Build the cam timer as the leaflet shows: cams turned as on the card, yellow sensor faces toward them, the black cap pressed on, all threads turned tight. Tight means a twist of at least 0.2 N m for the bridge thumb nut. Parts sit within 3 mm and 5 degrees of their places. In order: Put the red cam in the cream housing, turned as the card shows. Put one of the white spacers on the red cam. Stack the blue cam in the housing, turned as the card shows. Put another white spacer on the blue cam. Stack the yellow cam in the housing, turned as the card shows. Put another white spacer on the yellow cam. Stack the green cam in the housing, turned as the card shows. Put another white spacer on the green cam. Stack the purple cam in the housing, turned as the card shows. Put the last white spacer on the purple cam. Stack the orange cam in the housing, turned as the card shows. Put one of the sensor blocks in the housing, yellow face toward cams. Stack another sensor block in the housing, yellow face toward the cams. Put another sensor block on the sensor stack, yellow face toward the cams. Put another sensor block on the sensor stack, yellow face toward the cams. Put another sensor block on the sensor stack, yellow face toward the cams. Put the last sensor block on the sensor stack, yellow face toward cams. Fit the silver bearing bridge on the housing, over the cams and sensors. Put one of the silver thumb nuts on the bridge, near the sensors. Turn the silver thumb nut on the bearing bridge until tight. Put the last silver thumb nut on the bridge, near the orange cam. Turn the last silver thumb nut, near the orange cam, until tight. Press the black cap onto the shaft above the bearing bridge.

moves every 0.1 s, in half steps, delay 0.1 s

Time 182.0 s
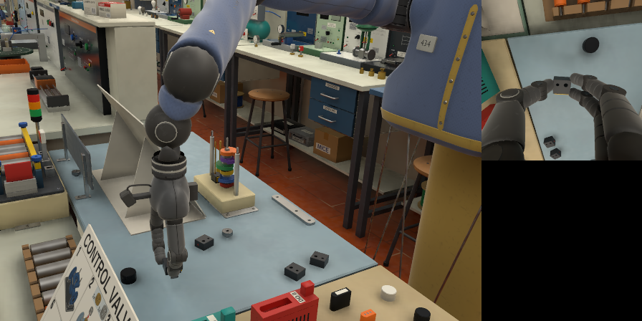C522 R471622437499600500469500595026t500475676i515524678m485524677e503499537

R525454608501540498500
R525454608501540496500
R525454608503540497500
R521454608503540497500e476456598
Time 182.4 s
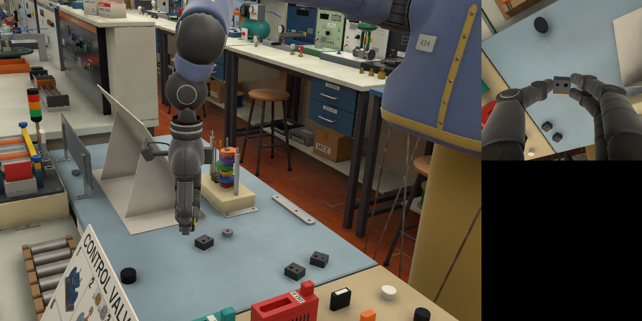C522 R476613457499600499494501600026t500475676i515524678m485524677e490492564

R520456610503542497500e483450596
R519456612503542499500e483464607
R517458613501542498500e485478606
R512458614501542496500e497456604
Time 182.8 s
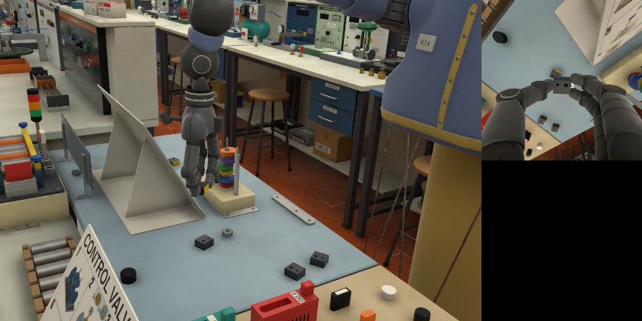C522 R480603484499600499528501596026t500475676i515524678m485524677e485483588

R511460613503542497500e502456601
R511460611503544499500e501478605
R511464613503544499500e500494613
R508468614501542496500e505498615
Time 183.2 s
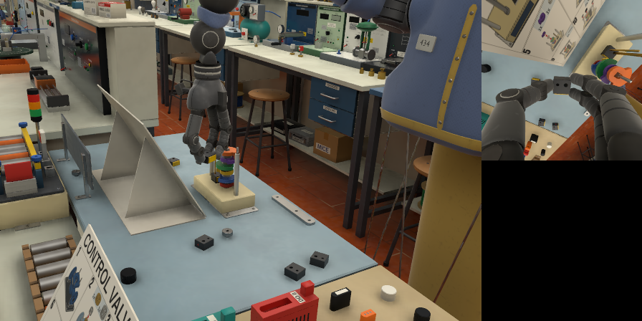C522 R482595509499600499557501582026t500475676i515524678m485524677e485475612

R512476609501540496500e514484604
R517484601503538499500e521472591
R521490585503532499500e518484575
R522502566503524499500e511506562
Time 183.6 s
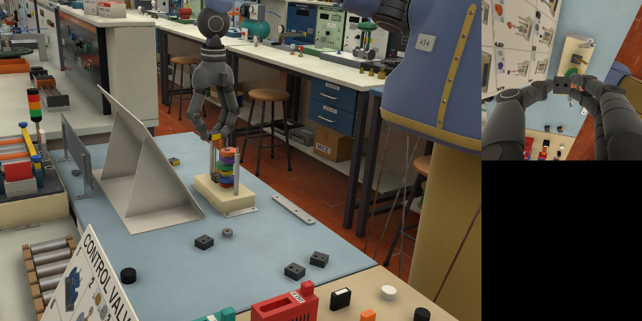C522 R484590530499600499577501564026t500475676i515524678m485524677e488470636

R518514548503518499500e503516542
R511518528503510499500
R507514511503504499500
hold
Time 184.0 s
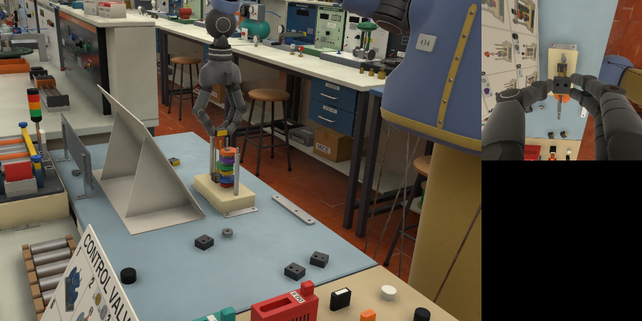C522 R488592543500600500586501550026t500475676i515524678m485524677e490472646

hold
hold
hold
hold
hold
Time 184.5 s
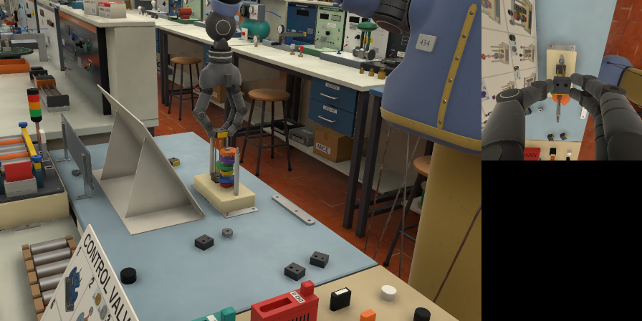C522 R488593544500600500587500550026t500475676i515524678m485524677e489472646

R503498497
hold
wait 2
R501504498
R499510497
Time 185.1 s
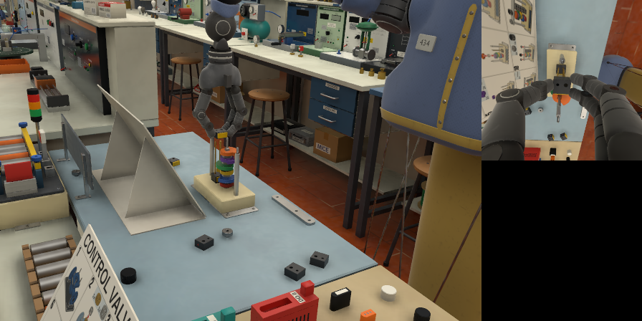C522 R488593544500600500587500550026t500475676i515524678m485524677e489472645

R501510498
R503506499
R504506500
R504508500
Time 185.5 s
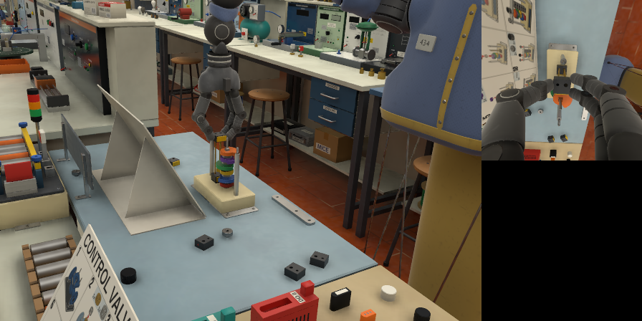C522 R488596543500600500587500550026t500475676i515524678m485524677e489474645

R503510499
R503510499
hold
R503500499
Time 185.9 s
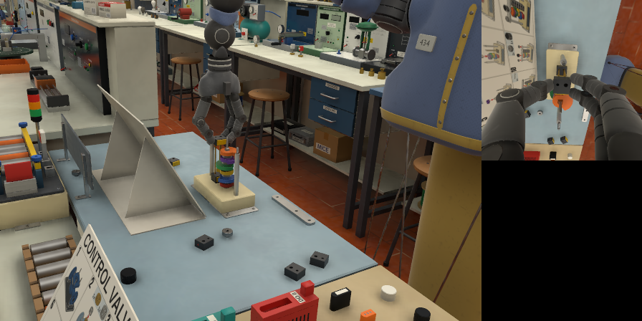C522 R488598543500600500587500550026t500475676i515524678m485524677e488475644

hold
hold
R503510499
R503524499
R503536499
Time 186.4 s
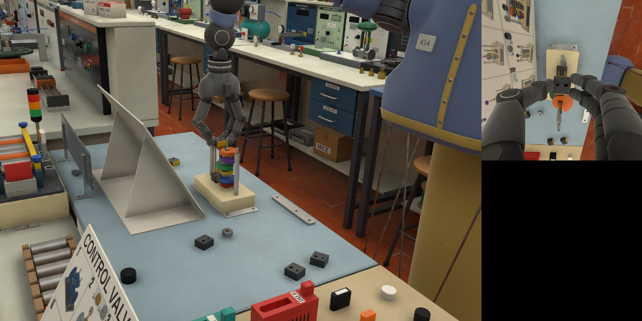C522 R488600543500600500587500550026t500475676i515524678m485524677e488476644

R504544500e492524499
R504550500e491528496
R503552499e489532494
R503546499e491530496
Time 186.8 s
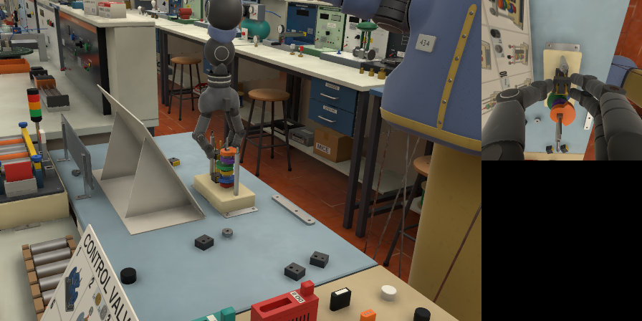C522 R488610543500600501587500550026t500475676i515524678m485524677e486481642

R504538500e493526497
R504524500
R503514499
R503506499
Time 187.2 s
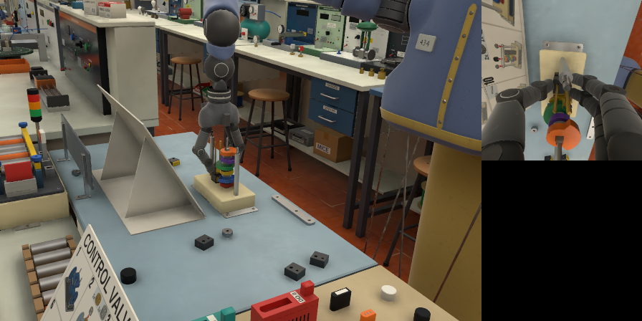C522 R488619543500600501587500550026t500475676i515524678m485524677e484486640

R504502500
R503500499
R503498499
hold
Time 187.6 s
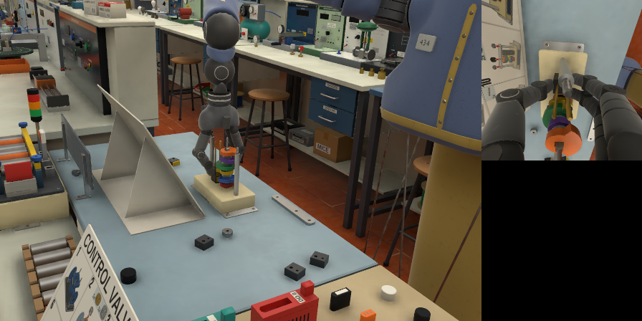C522 R488620543500600500587500550026t500475676i515524678m485524677e484487640

hold
Rt500514496i500488497m500489497
Rt500505499i500496499m500496499
Rt500499500i500501500m500501500
Rt500498500i500502500m500502500
Rt500497500i500503500m500503500
Rt500496500i500504500m500504500
Rt500493500i500506500m500507500
Rm500505500
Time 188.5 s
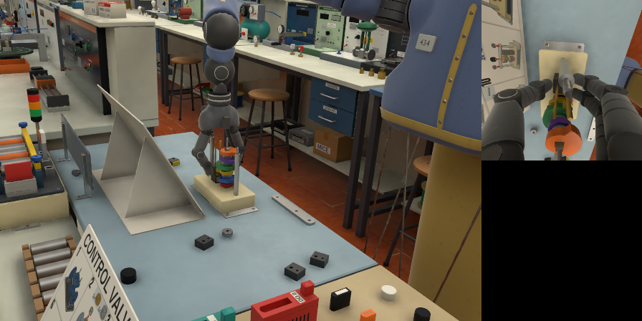C522 R488620543500600500587500550035t500471677i515528678m485528678e484487640

hold
Rt500499500
Ri500501500
hold
R503494499
R503482499
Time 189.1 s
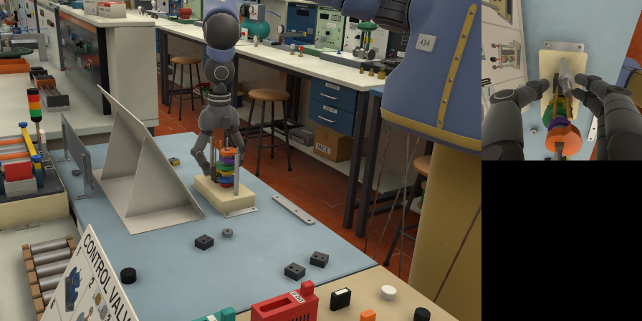C522 R488620543500600500587500550044t500466677i515532678m485532678e484487640

R503464499
R503438499
R503418499e514458518
R504400500e518448520
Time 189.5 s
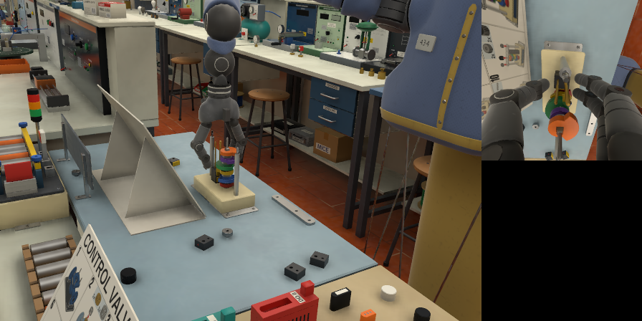C522 R488613543500600500587500550044t500466677i515533678m485532678e485483642

R503392499e520446520
R498400506e520452525
R494420515501498498500e520464527
R485446533501494498500
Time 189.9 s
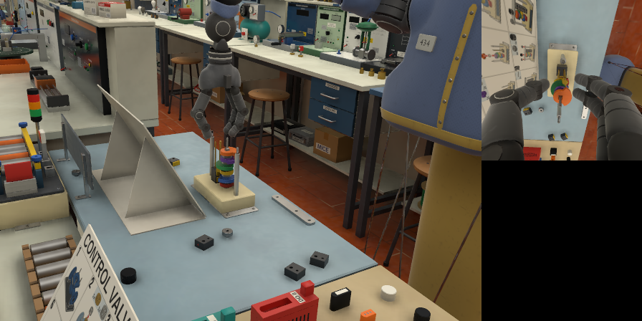C522 R488594543499600500587501550044t500466677i515533678m485532678e490472646

R478472552500492500500
R468500573502488501500
R457522584502486501500e515528572
R447546583500484500500e513538563
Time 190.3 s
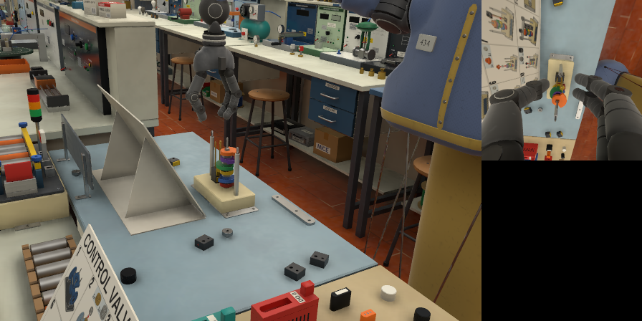C522 R483584552500600499584501554044t500466677i515533678m485532678e494471659

R439564575500484500500e507546554
R437574570502486501500e504550546
R435576569501486503500e504550540
R437576570501486503500e505548538
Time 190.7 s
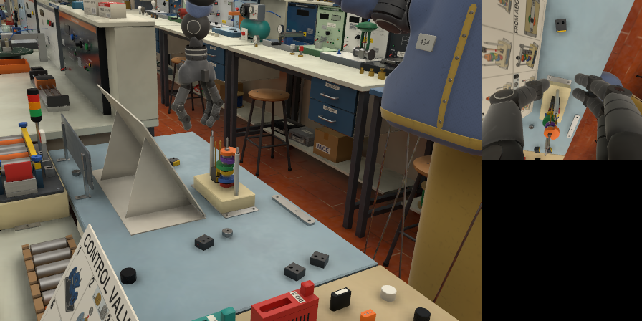C522 R469598572501600500576499564044t500466677i515533678m485532678e496479671

R437572570499486502500e505542532
R443568566499488502500e505540527
R449562555500490504500e501558526
R464558540500492504500e497560518
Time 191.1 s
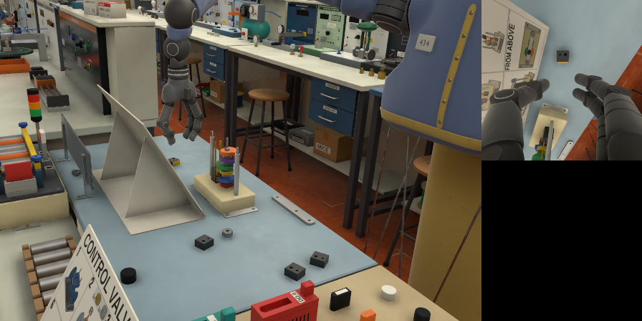C522 R456613586501600500570499571044t500466677i515533678m485532678e497488678

R477552526501494503500
R489540513
R497526503499500502500e497526501
R503512499e500524506
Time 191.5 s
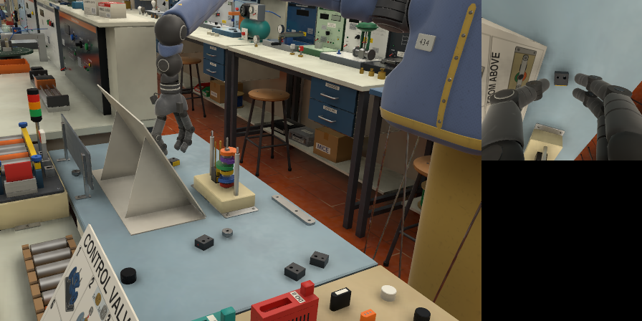C522 R448626594501600501566499575044t500466677i515533678m485532678e496497680

hold
hold
hold
R503496499
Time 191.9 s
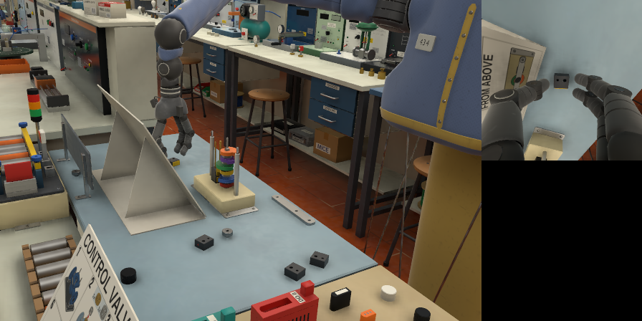C522 R448628594500600500566500575044t500466677i515533678m485532678e496499681

hold
R503498499
R505504498
R505510498
R505514498
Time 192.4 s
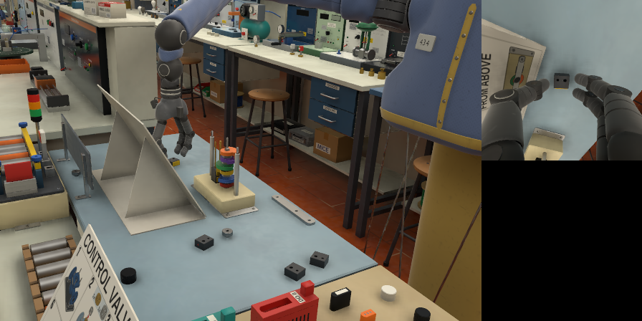C522 R449630594500600500566500575044t500466677i515533678m485532678e496499681

R503516497
R503516499
R502512501
R502506501
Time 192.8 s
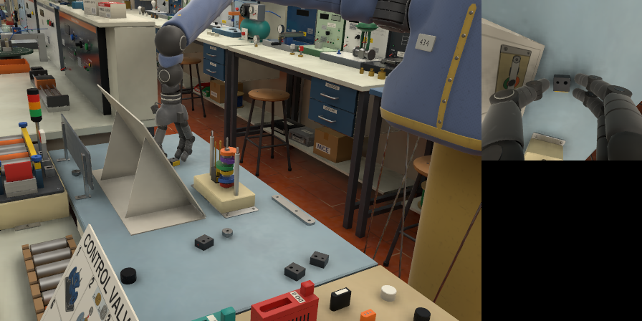C522 R449633593500600500566500575044t500466677i515533678m485532678e495501679

R503502499
hold
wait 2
Rt500505500i500495500m500496500
hold
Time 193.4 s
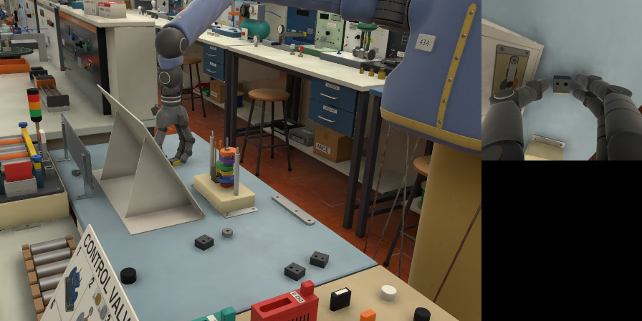C522 R449635593500600500566500575044t500466677i515533678m485532678e495502679

Rt500505500i500495500m500496500
Rt500505500i500495500m500496500
Rt500505500i500495500m500496500
Rt500505500i500495500m500496500
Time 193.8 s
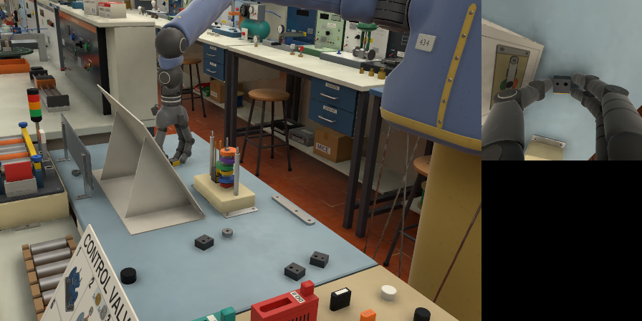C522 R449635593500600500566500575033t500472677i515527678m485528678e495502679

Rt500501500i500499500m500496500
Rt500504499i500497499m500498500
Rt500511496i500491497m500493498
Rt500519493i500486495m500488496
R503488499t500520492i500485495m500486495
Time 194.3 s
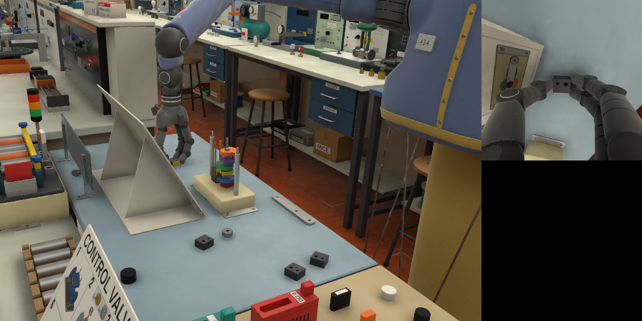C522 R449635593500600500566500575029t500474677i515525678m485526678e495502679

R505472498i500484495m500485495
R511452489500502500500
R520434476500506500500e501476496
R533422457500508500500e497466484
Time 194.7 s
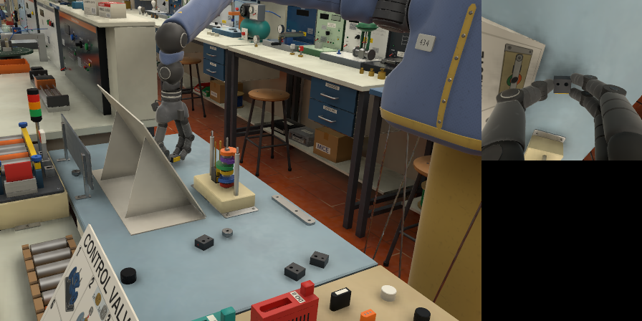C522 R449629593500600500567500575026t500476676i515524678m485525678e496500680

R548414437500510500500
R556414427503514499500
R559414424503514499500
R557412423501514498500e489458457
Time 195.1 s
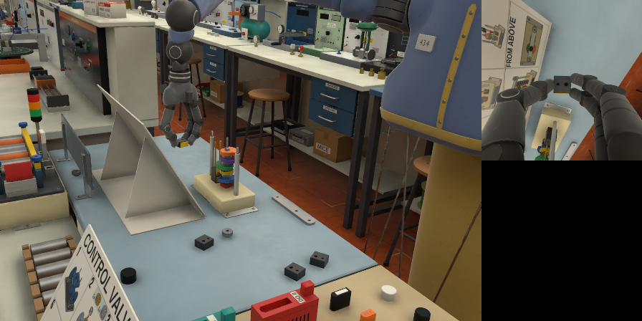C522 R459612581499600500572501569026t500476676i515524678m485525678e495492676

R557412423501514498500e489454455
R559418424501514498500e492440448
R559430424501514498500e494434438
R559450424501514498500e492450437
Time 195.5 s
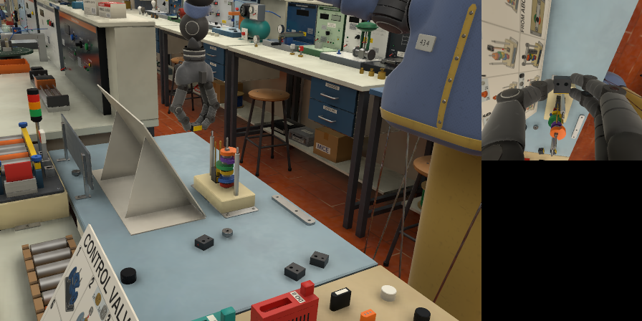C522 R471594565499600500579501561026t500476676i515524678m485525678e493481666

R561478425501514498500e486476437
R555500433501512498500e482494440
R549512444498510499500e484504451
R536516460498506499500
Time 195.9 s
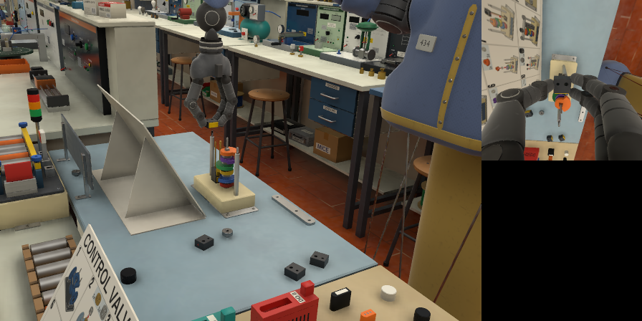C522 R483589549500600501585500552026t500476676i515524678m485525678e491473651

R523518479498504499500
R512514492
R505504498
hold
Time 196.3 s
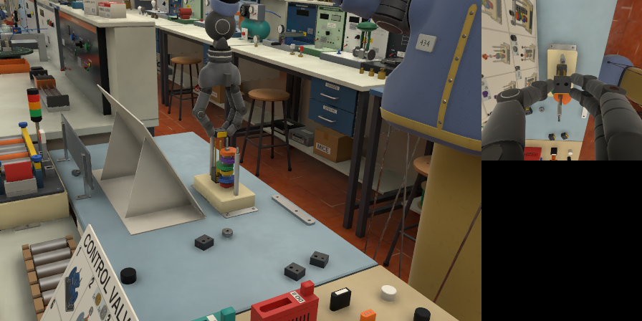C522 R488593543500600500587500549026t500476676i515524678m485525678e489474646

hold
R503504497500504500500
R503512497500506500500
R503512497
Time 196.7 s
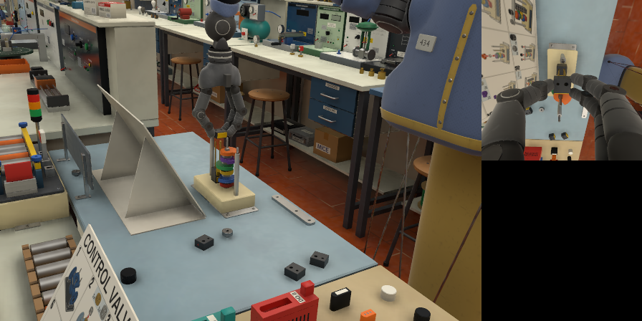C522 R488593543500600500588500548026t500476676i515524678m485525678e489475646

R503508499500502500500
R503506499
R503508499
R503508499
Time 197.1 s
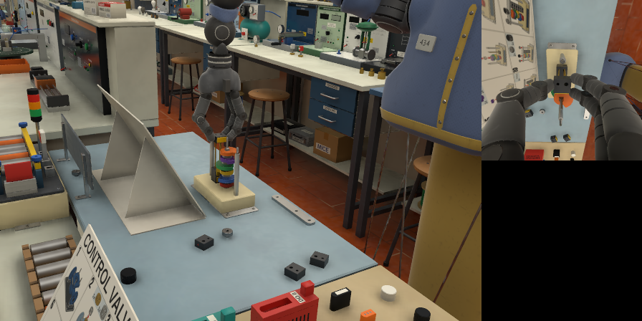C522 R488596543500600500589500546026t500476676i515524678m485525678e488477645

R503508499
hold
R503500499
hold
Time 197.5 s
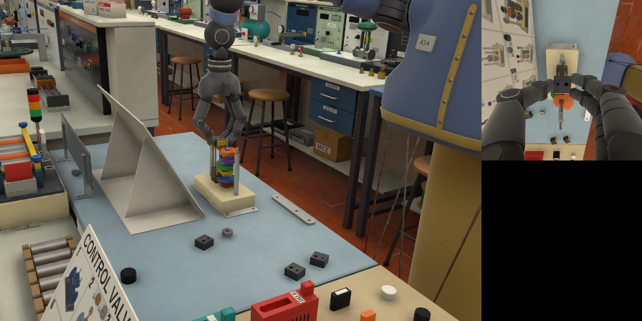C522 R488598543500600500589500546026t500476676i515524678m485525678e487478645

hold
R504510500
R504524500
R503538499e493522491
R503544499e493520491
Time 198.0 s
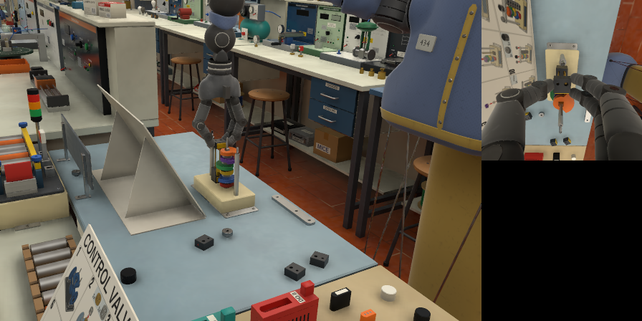C522 R488600543500600500589500546026t500476676i515524678m485525678e487480645

R504546500e492528493
R504542500
R504532500
R504522500
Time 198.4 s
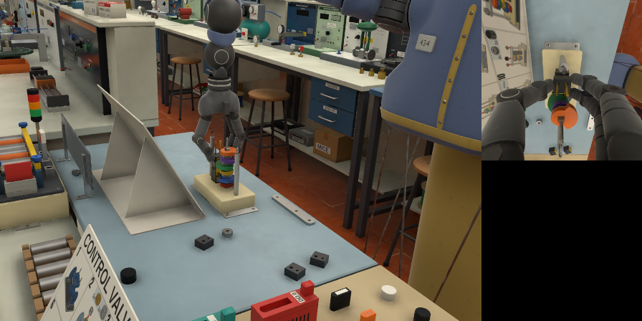C522 R488611543500600500589500546026t500476676i515524678m485525678e485484642

R503512499
R503506499
hold
hold
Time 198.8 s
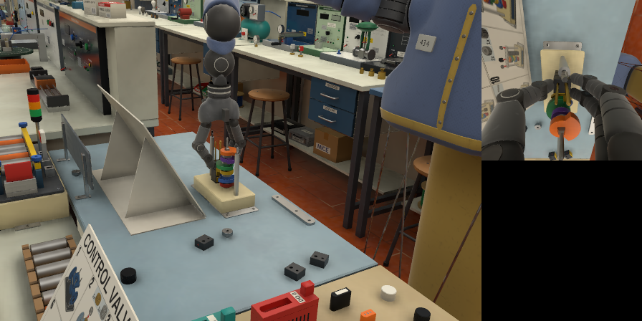C522 R488615543500600500589500546026t500476676i515524678m485525678e485487642

hold
Rt500514495i500488496m500488496
Rt500505499i500496499m500496499
Rt500499500i500501500m500501500
Rt500498500i500502500m500502500
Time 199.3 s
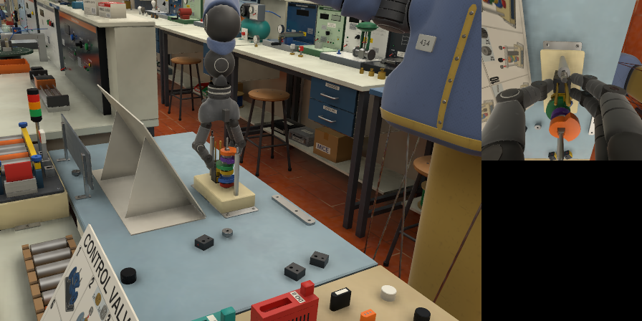C522 R488615543500600500589500546027t500475677i515525678m485525678e485487642

Rt500497499i500503500m500503500
Rt500497500i500504500m500504500
Rt500493500i500506500m500507500
Rm500504500
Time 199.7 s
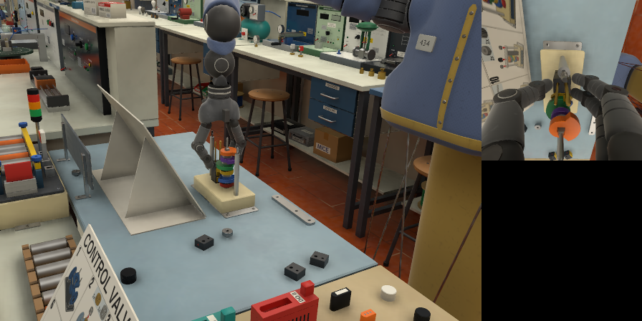C522 R488615543500600500589500546033t500472676i515527678m485528678e485487642

Rm500503500
hold
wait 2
R503494499
R503482499
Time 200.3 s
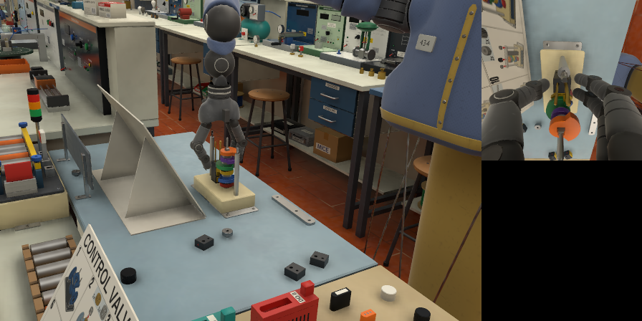C522 R488615543500600500589500546044t500466676i515532678m485533678e485487642

R503466499
R503442499
R503422499e513460511
R503408499e517450513
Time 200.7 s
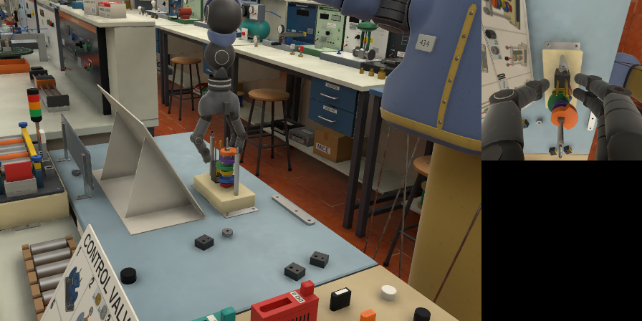C522 R488611543500600500589500546044t500466676i515532678m485533678e486484644

R506402496e517452511
R511414489503494499500e513458499
R518432475503488499500e513446477
R532456455502478501500e512438451
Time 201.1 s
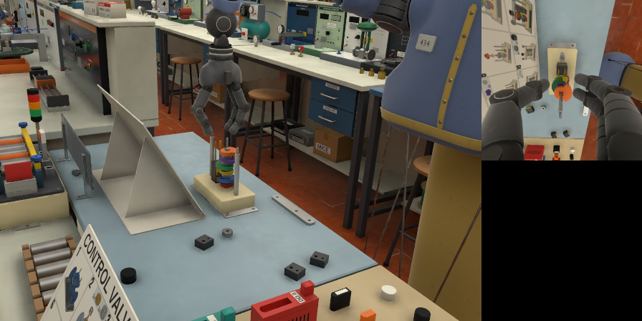C522 R489589542500600500588500548044t500466676i515532678m485533678e489472645

R548474437500468500500e506452434
R561490423500460500500e496476419
R568500412500454500500e492488407
R569510409501450498500e493496399
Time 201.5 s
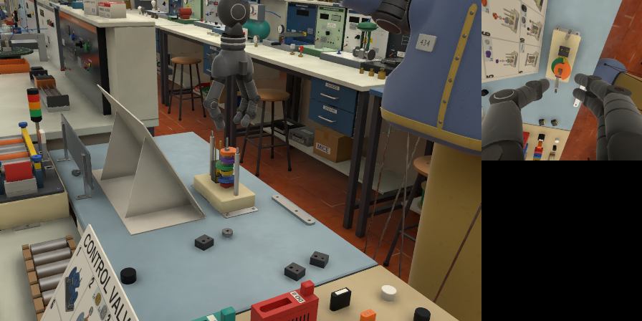C522 R496583532500600500578500563044t500466676i515532678m485533678e491461631

R565514409499450497500e492512403
R561522408498446499500e492524403
R555534405498442499500e497522394
R547542404498442499500
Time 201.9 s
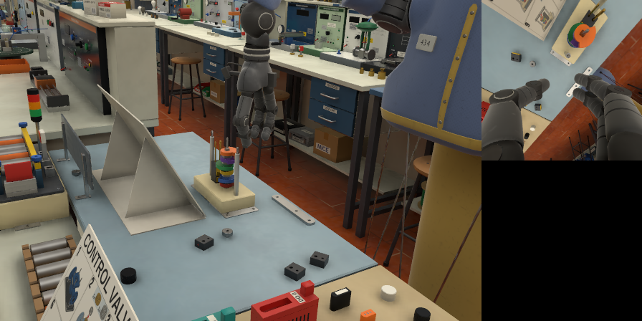C522 R511587510500600501544499590044t500466676i515532678m485533678e490462607

R541548404498442499500
R536554405497442501500
R532556405497440501500
R531556407498440499500e520528396
